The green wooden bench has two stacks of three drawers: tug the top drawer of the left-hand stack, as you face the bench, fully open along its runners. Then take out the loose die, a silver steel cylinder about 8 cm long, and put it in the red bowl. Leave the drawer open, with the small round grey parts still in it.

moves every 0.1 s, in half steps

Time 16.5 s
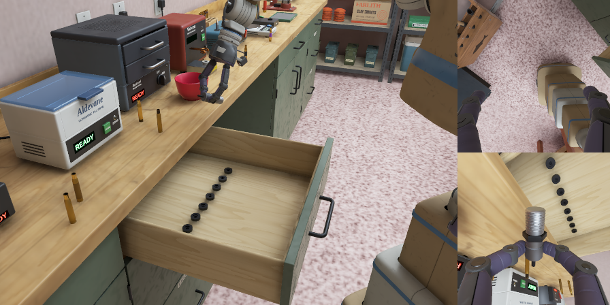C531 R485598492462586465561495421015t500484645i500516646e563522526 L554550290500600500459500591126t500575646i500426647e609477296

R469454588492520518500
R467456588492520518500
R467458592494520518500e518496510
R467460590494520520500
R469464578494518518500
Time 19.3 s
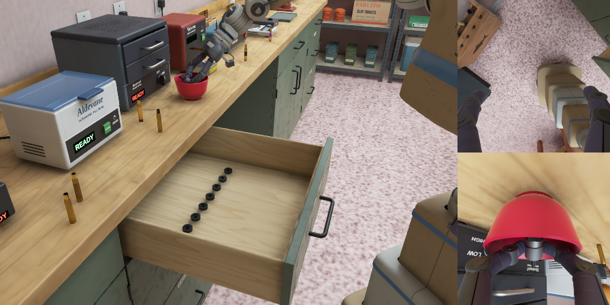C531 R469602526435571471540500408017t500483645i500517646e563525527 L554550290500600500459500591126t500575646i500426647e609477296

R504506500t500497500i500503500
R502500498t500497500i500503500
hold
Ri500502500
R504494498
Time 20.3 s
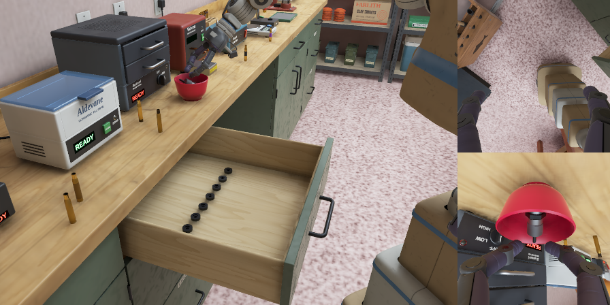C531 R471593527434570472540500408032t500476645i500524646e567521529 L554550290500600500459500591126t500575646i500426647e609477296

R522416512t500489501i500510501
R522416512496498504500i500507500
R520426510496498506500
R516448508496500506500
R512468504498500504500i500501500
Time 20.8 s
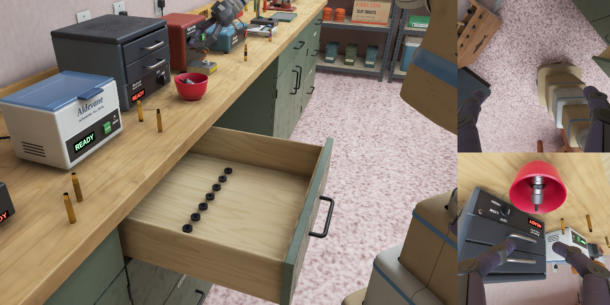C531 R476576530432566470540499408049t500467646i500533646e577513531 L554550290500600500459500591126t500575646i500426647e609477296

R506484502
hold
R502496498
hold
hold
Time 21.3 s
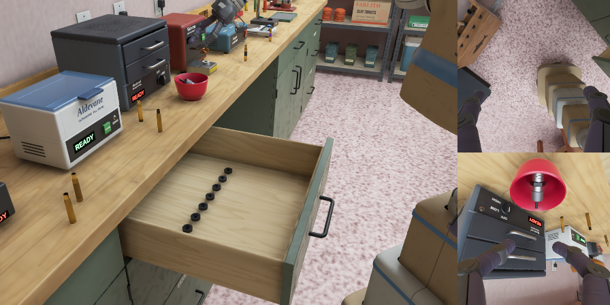C531 R476574530431566469540500408049t500467646i500533646e578513531 L554550290501600500459500591126t500575646i500426647e609477296

hold
hold
hold
hold
hold
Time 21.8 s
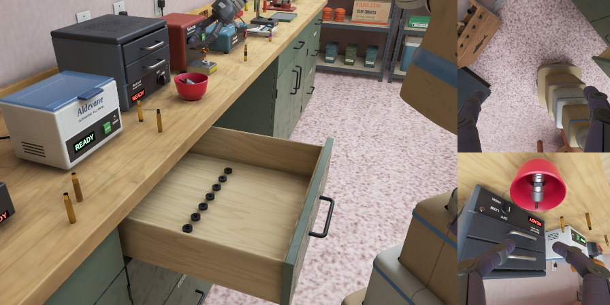C531 R476574530431566469540500408049t500467646i500533646e578513531 L554550290500600500459500591126t500575646i500426647e609477296

done
